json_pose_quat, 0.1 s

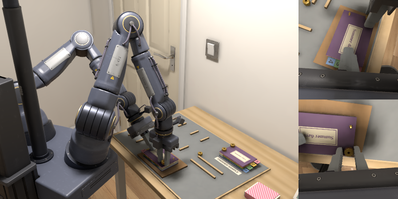R 255 -353 56, 0 0 -100, -21 -98 0, 24. L 312 -268 54, -9 -64 -76, -99 13 0, 0. Base. Camera -619 -853 805, 76 49 -44, 53 -85 -2
{"right": {"position": [0.255, -0.353, 0.056], "rotation": [0.001, -0.994, 0.108, -0.001], "gripper": 0.024}, "left": {"position": [0.312, -0.268, 0.054], "rotation": [0.260, 0.619, -0.705, 0.227], "gripper": 0.000}, "base": [0.000, 0.000, 0.000]}

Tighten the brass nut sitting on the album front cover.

{"right": {"position": [0.255, -0.353, 0.058], "rotation": [0.001, -0.989, -0.145, 0.000]}, "left": {"position": [0.311, -0.268, 0.049], "rotation": [0.258, 0.620, -0.706, 0.223]}}
